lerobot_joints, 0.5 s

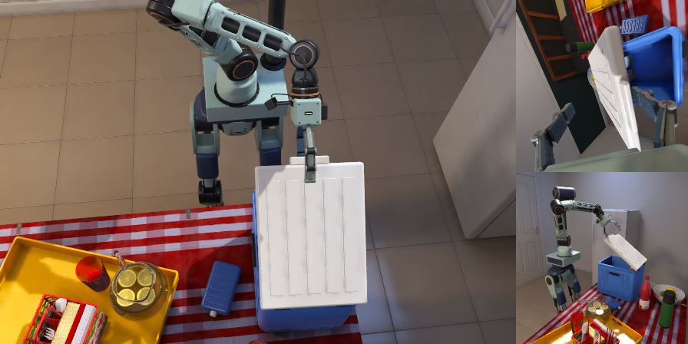R joints 68 34 121 118 -70 67 -15, 493 135 543, 67 -2 -74, -74 2 -67, 121. Torso joints 431. Camera 1095 -66 1602, -50 7 -86, 10 99 2
{"j1.pos": 68.0, "j2.pos": 34.0, "j3.pos": 121.2, "j4.pos": 117.5, "j5.pos": -69.8, "j6.pos": 67.3, "j7.pos": -14.9, "grip.pos": 87, "t1.pos": 430.7}

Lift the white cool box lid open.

{"j1.pos": 70.5, "j2.pos": 53.5, "j3.pos": 120.9, "j4.pos": 109.4, "j5.pos": -77.5, "j6.pos": 52.0, "j7.pos": -28.7, "grip.pos": 87, "t1.pos": 430.7}
